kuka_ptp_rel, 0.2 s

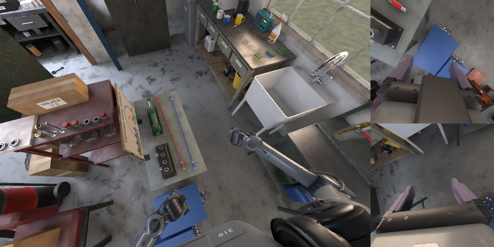R joints -12 48 -19 104 -19 -71 -33, 387 -449 216, 29 -45 -84, -95 -2 -32, 94. L joints -21 24 -49 118 -20 -80 6, 138 33 197, 1 -14 -99, -91 -40 5, 94. Torso joints 756. Base. Camera 218 -20 1027, 40 -14 -90, -33 -95 0

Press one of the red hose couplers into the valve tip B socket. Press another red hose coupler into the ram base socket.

R: PTP_REL {A1 0.09, A2 -0.03, A3 -0.14, A4 -0.02, A5 0.07, A6 -0.05, A7 -0.01}
L: PTP_REL {A1 -0.03, A2 0.01, A3 0.05, A4 0.02, A5 -0.01, A6 0.00, A7 -0.03}
